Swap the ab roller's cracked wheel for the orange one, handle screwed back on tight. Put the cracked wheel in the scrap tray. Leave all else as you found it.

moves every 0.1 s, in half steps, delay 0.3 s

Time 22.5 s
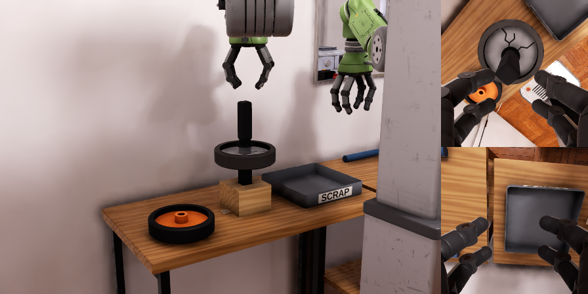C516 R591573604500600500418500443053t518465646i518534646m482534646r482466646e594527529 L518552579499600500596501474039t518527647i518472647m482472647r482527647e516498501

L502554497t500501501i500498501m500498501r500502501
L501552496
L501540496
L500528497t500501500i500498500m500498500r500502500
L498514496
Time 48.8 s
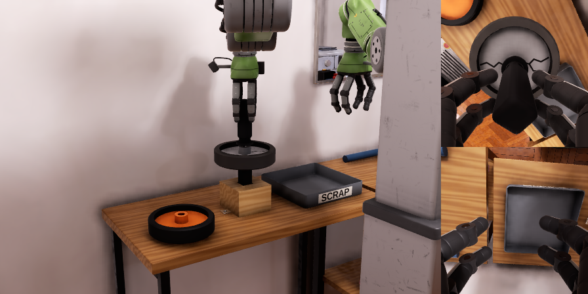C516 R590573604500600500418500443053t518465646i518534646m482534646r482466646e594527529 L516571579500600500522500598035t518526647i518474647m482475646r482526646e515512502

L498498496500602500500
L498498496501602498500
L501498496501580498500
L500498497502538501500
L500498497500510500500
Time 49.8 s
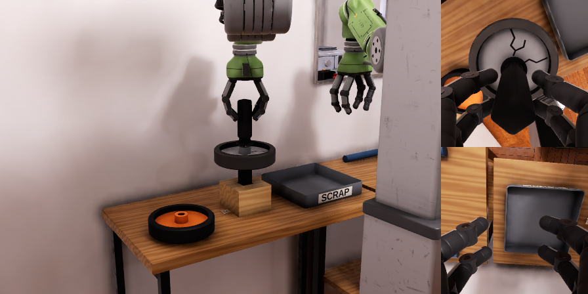C516 R590573604500600500418500443053t518465646i518534646m482534646r482466646e594527529 L516571579500600500600500501035t518526647i518474647m482475646r482526646e515507502

L501498496500498500500t500495500i500506500m500505500r500494500
Lt500495500i500506500r500494500
L500498497500498500500t500495500i500506500m500505500r500495500
L500498497500496500500t500495500i500506500m500505500r500494500
L500498497500496500500t500495500i500506500m500505500r500494500
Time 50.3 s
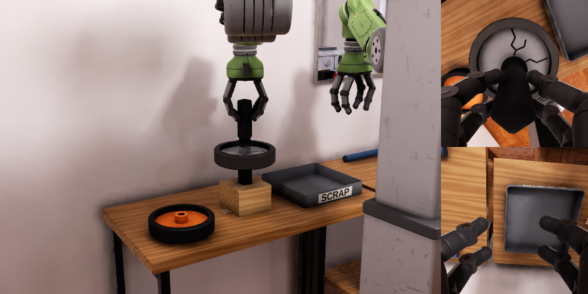C516 R590573604500600500418500443053t518465646i518534646m482534646r482466646e594527529 L516571579500600500600500502022t518519647i518481647m482480646r482521647e515508501

L498498496500488500500t500495500i500501499m500505500r500495500
L498498496500472500500t500495500m500505500r500494500
L501498496501440498500t500499499i500502499m500501499r500499499
L500498497500412500500t500490495i500517494m500514494r500486494e500504503
L498498496500400500500t500481490i500529485m500527485r500475486
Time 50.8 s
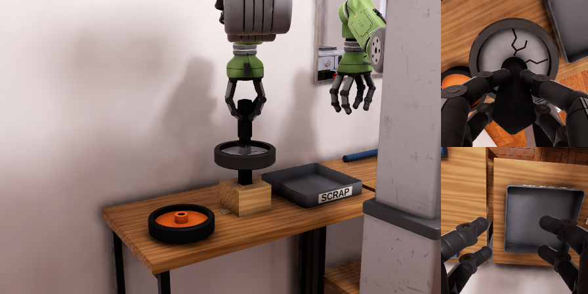C516 R590573604500600500418500443053t518465646i518534646m482534646r482466646e594527529 L516571579500600500600500507008t518512647i518488647m482486647r482513647e515508502

L500498497500396500500t500475486i500534479m500535479r500468480
L501496496500396500500t500475485i500533479m500534479r500468479
L501496496502398501500r500468480
L501496496502398501500t499476486m500532480
L501496496500396500500i500533479
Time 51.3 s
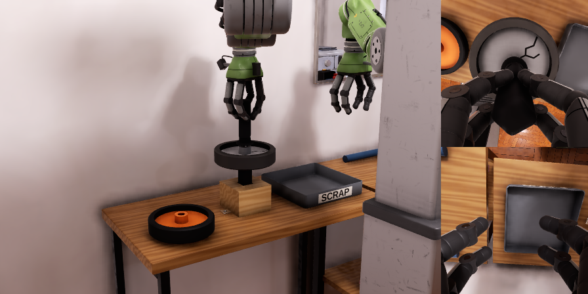C516 R590573604500600500418500443053t518465646i518534646m482534646r482466646e594528529 L516571579500600500566500575003t519510646i518491646m482489646r482509646e515510502

L500496497501396498500
L500496497501398498500
L500496497500396500500
L500496497500396500500
L501496496500398500500
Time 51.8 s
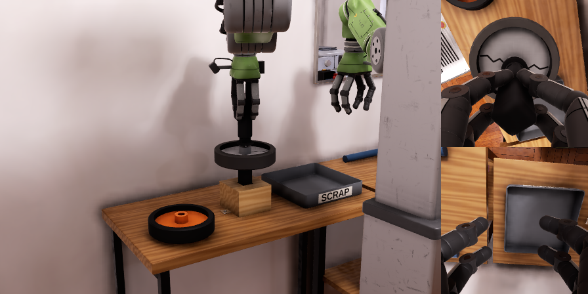C516 R590573604500600500418500443053t518465646i518534646m482534646r482466646e594528529 L516571579500600500475500597002t519509646i518491646m482490645r482509645e515513501

L501496496500398500500
L500496497500398500500
L500496497501396498500
L500496497501396498500
L501496496500398500500
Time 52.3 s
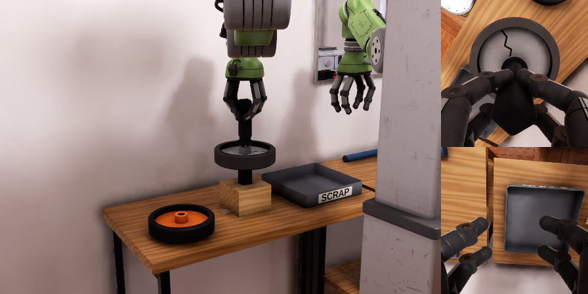C516 R590573604500600500418500443053t518465646i518534646m482534646r482466646e594528529 L516571579500600500406500534002t519509646i518491646m482490645r482509645e515515502

L501496496500398500500
L500496497500396500500
L500496497500396500500
L501496496500398500500
L501496496500398500500
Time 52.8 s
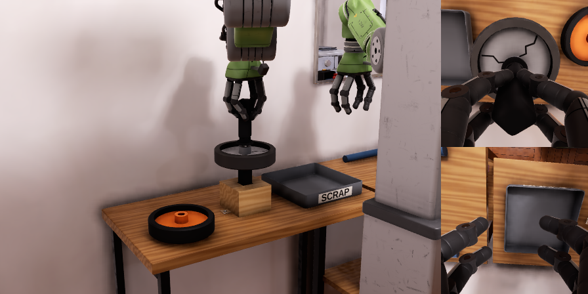C516 R590573604500600500418500443053t518465646i518534646m482534646r482466646e594528529 L516571579500600500419500442002t519509646i518491646m482490645r482509645e515517502

L498496496500404500500
L498496496500440500500
L501496496501478498500
L501496496t498482490i501526486m501525486r501476487
Lt498483492i501524488m501523488r501478489
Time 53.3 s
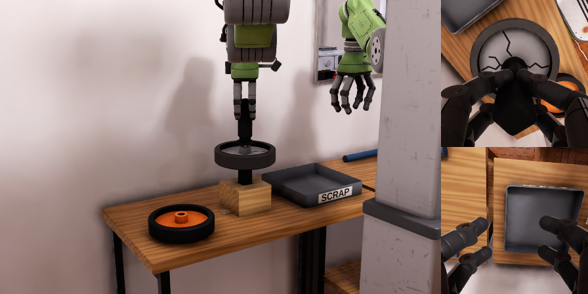C516 R590573604500600500418500443053t518465646i518534646m482534646r482466646e594528529 L516571579500600500501500400002t519509646i518491646m482490645r482509645e515518502

Lt499487494i501518492m501518492r501483492
L500496497500502500500t500495498i500507498m500507498r500494498
Lt500500499i500500499m500500499r500500499
L501498496500502500500t500501499i500499499m500499499r500501499
L499498494500504500500t500501499i500499499m500499499r500501499
L500498497500516500500t500502500i500498500m500498500r500501500
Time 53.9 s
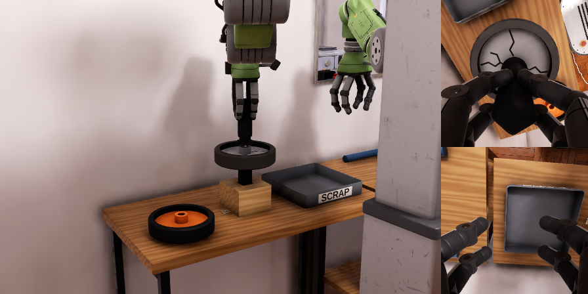C516 R590573604500600500418500443053t518465646i518534646m482534646r482466646e594528529 L516571579500600500510500401004t519510646i518490646m482489646r482510646e515518502

L500498497500532500500t500505500i500494500m500495500r500505500
L501498496502560501500t500512500i500486500m500487500r500513500
L499498494502588501500t499511500i500485500m500488500r500515500
L498498496500600500500t499508501i500491501m500492501r500510501
L500498497500602500500i500497501r500503501
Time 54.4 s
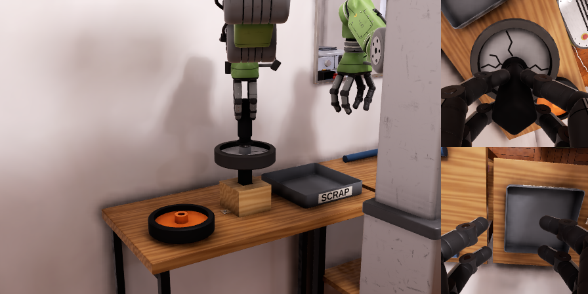C516 R590573604500600500418500443053t518465646i518534646m482534646r482466646e594528529 L516571579500600500497500400012t519514646i518486646m482485646r482514646e515517502

L500498497500602500500
L500498497500604500500i500501500
L498498496500604500500
L499498494500602500500
L501498496500602500500
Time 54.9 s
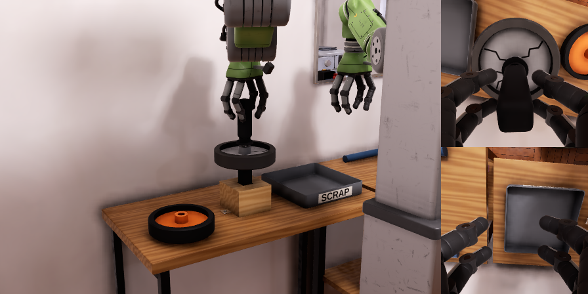C516 R590573604500600500418500443053t518465646i518534646m482534646r482466646e594528529 L516571579500600500420500441036t518526647i518474647m482474647r482526647e515517502

L501500496500602500500
L500498497502602501500
L500498497502604501500
L500498497500604500500
L500498497500602500500
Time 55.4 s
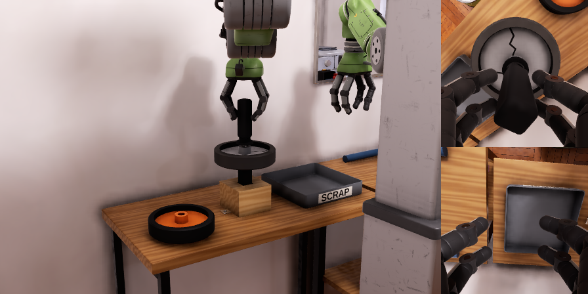C516 R590573604500600500418500443053t518465646i518534646m482534646r482466646e594528529 L516571579500600500406500533036t518526647i518474647m482474647r482526647e515515502

L498498496500602500500
L499498494500602500500
L499498494502602501500
L500498497502602501500
L500498497500602500500
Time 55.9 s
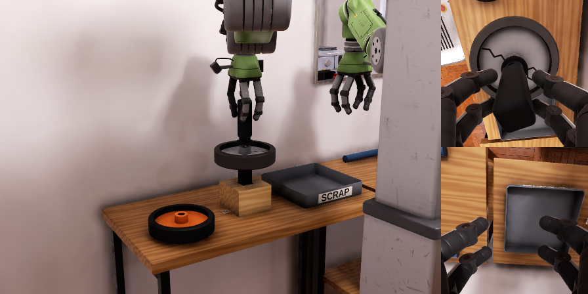C516 R590573604500600500418500443053t518465646i518534646m482534646r482466646e594528529 L516571579500600500474500597036t518526647i518474647m482474647r482526647e515513502

L500498497500602500500
L500498497500602500500
L500498497500604500500
L500496497500604500500
L499498494500596500500
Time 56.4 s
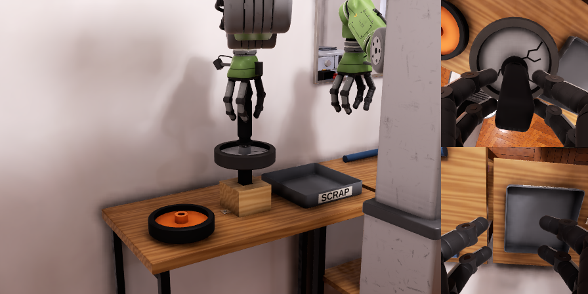C516 R590573604500600500418500443053t518465646i518534646m482534646r482466646e594528529 L516571579500600500565500576036t518526647i518474647m482474647r482526647e515511501

L501498496501560498500
hold
L498498496500502500500
hold
Lt500497500i500503500m500503500r500497500
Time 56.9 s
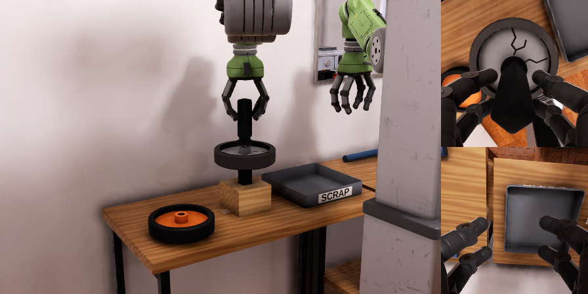C516 R590573604500600500418500443053t518465646i518534646m482534646r482466646e594528529 L516571579500600500600500502036t518526647i518474647m482474647r482526647e515508501

Lt500494500i500506500m500505500r500495500
L500498497500498500500m500505500r500495500
Lt500494500i500506500m500505500r500495500
L500498497500498500500t500494500i500506500m500505500r500495500
Lt500495500i500506500m500505500r500495500e500488500
L501498496500498500500t500494500i500506500m500505500r500495500
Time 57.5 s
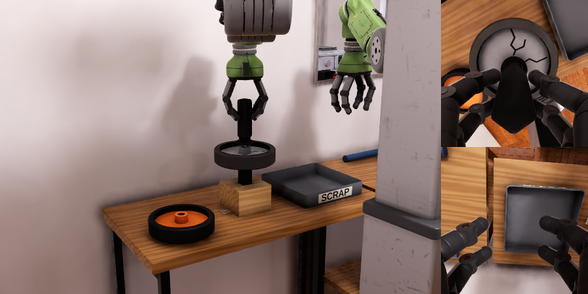C516 R590573604500600500418500443053t518465646i518534646m482534646r482466646e594528529 L516571579500600500600500501026t518521647i518479647m482478647r482522647e515508501

Lt500495500i500506500m500505500r500495500
L498498496502498501500t500495500i500506500m500505500r500495500
Li500500499m500505500r500495500
L501500496500496500500t500499499m500502500r500495500
L501500496500486500500t500494497i500510496m500508497r500493497
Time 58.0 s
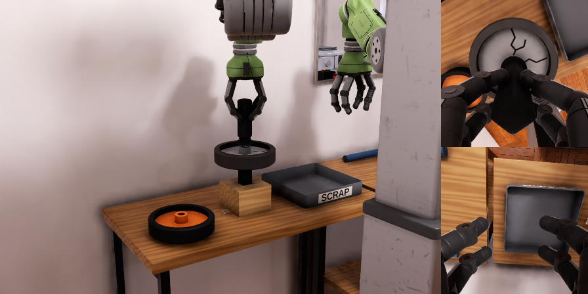C516 R590573604500600500418500443053t518465646i518534646m482534646r482466646e594528529 L516571579500600500600500503010t518512647i518486647m482485647r482515647e515507502

L500498497500472500500t500485493i500524490m500521490r500481491
L498498496501442498500t500480490i500530485m500528485r500476486
L498498496501412498500i500526486m500526486
L501496496500398500500i500525487
L501496496500396500500t499479489i500528484m500527484r500474485
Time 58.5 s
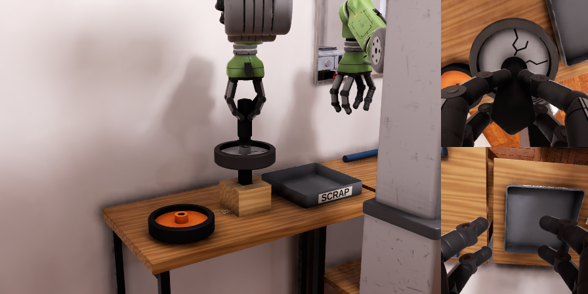C516 R590573604500600500418500443053t518465646i518534646m482534646r482466646e594528529 L516571579499600500599501514005t518510647i518489646m482488647r482510646e515508502

L501496496500396500500t499477487i500531481m500530481r500471482
L500496497500396500500t499475486i500534479m500533479r500468480
L500496497500396500500
L501496496501396498500
L501496496501396498500
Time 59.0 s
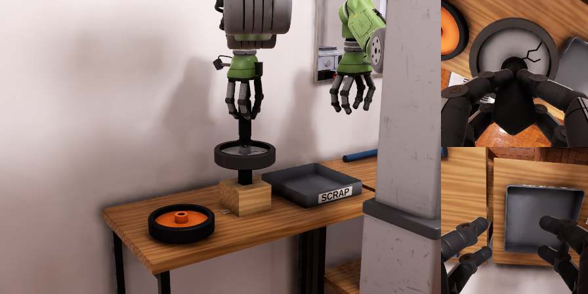C516 R590573604500600500418500443053t518465646i518534646m482534646r482466646e594528529 L516571579500600500549500587003t519509646i518491646m482490646r482509646e515511501

L501496496500398500500
L500496497500396500500
L500496497501396498500
L500496497501396498500
L500496497500396500500
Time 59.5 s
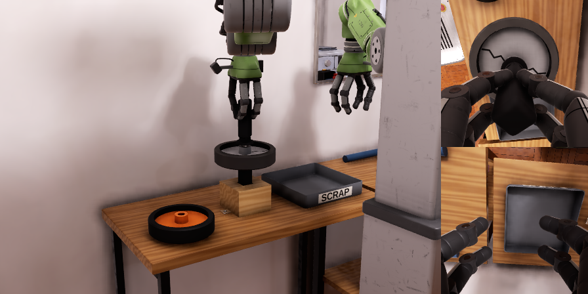C516 R590573604500600500418500443053t518465646i518534646m482534646r482466646e594528529 L516571579499600500455499589003t519509646i518491646m482490646r482509646e515514501

L500496497500396500500
L501496496501396498500
L501496496501396498500
L500496497500396500500
L500496497500396500500
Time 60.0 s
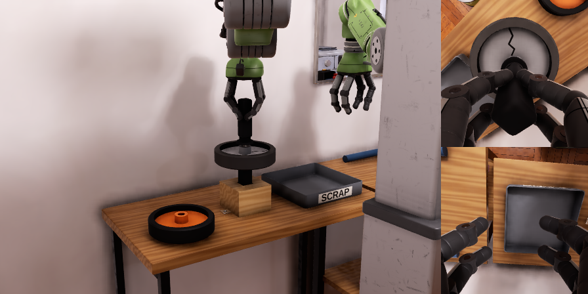C516 R590573604500600500418500443053t518465646i518534646m482534646r482466646e594528529 L516571579499600500401499512003t519509646i518491646m482490646r482509646e515515502

L501496496503396500500
L501496496503396500500
L500496497500396500500
L500496497500396500500
L500496497500404500500
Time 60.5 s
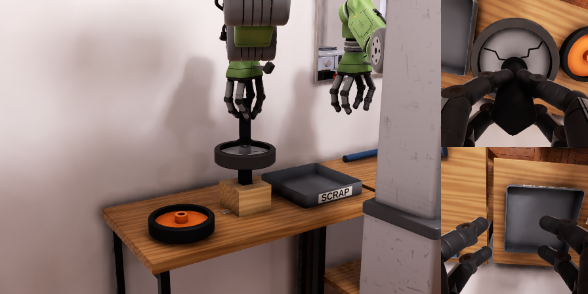C516 R590573604500600500418500443053t518465646i518534646m482534646r482466646e594528529 L516571579500600500435500424002t519509646i518491646m482490646r482509646e515517502

L499492494500440500500
L498488496
L500484497t499478487i501531482m501530482r501471482
L500478497t499482491i501525487m501524487r501478487
L501474496i501525487m501524487
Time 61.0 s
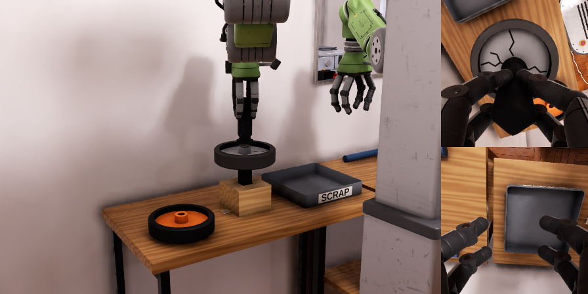C516 R590573604500600500418500443053t518465646i518534646m482534646r482466646e594528529 L516570579500600500513500401002t519509646i518490646m482490646r482509646e515518502

L499476494500500500500t499480489i501528484m501527484r501474485
L499482494t499477488i501531482m501530482r501471483
L498486496t499475486i501534479m501533479r501468480
L500492497i501534479m501533479r501468480
Li501534479m501533479r501468480
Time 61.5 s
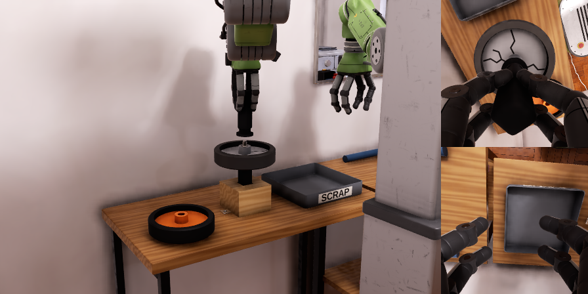C516 R590573604500600500418500443053t518465646i518534646m482534646r482466646e594528529 L516565579500600500514500401003t519509646i518490646m482490646r482509645e515516503

Li501534479m501533479r501468480
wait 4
L498500496
hold
hold
hold
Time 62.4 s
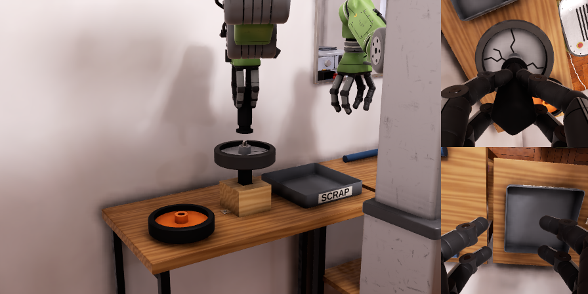C516 R590573604500600500418500443053t518465646i518534646m482534646r482466646e594528529 L516564579500600500514500401002t519509646i518490646m482490646r482509645e515516503

R488498493 L491496488500496500500
R471498486 L480498477500494500500
R445500477 L462500461500488500500i501534479m501533479r501468480
R420500470 L442500447500482500500i501534479m501533479r501468480
R406500465 L431500436500478500500i501534479m501533479r501468480
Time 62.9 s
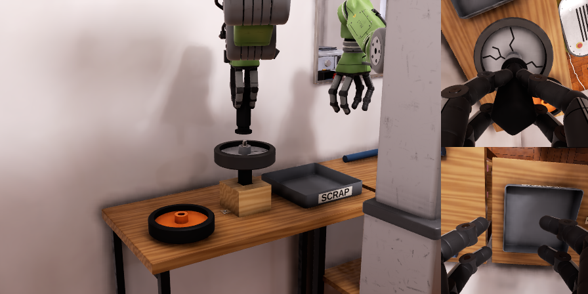C516 R589573604500600500418500443053t518465646i518534646m482534646r482466646e593528529 L515564578500600500516500401002t519509646i518490646m482490646r482509645e515516503

R399502462 L424500431500476500500i501534479m501533479r501468480
R398504463 L425504429500476500500i501534479m501533479r501468480
R399504465 L425506429500476500500i501534479m501533479r501468480
R399502465 L428510429499476502500i502534479m502533479r502468480
R399502462 L428512429497476500500i502534479m502533479r502468480
